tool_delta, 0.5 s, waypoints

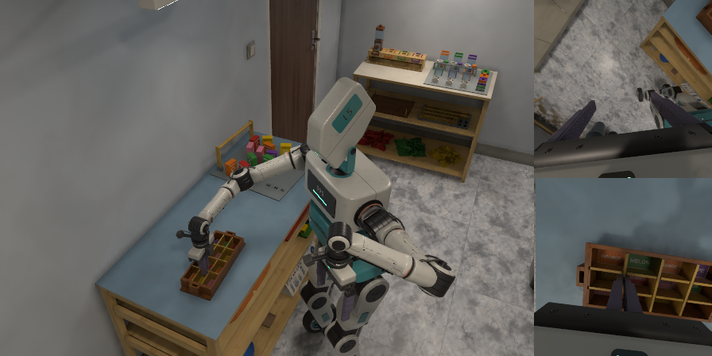R -289 1436 1240, 0 100 0, 39 0 92, 4. L 168 1104 841, 0 100 0, -41 0 91, 128. Base. Camera 1481, -1 61 79, 100 2 0

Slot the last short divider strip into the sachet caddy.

R500500500500500501511 L500501500 B500500500
